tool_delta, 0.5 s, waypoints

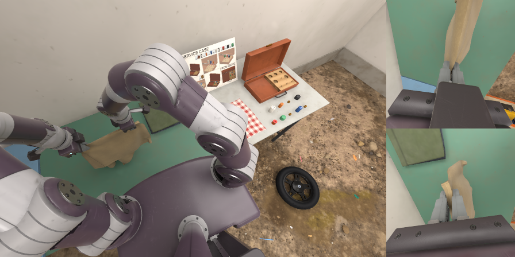R -272 593 323, -10 98 19, 45 22 -87, 12. L -451 596 224, -9 98 18, 46 20 -87, 7. Base. Camera 897, 0 89 46, 100 0 0

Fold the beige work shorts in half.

R500500499500500500495 L500500499500500500498 B500500500
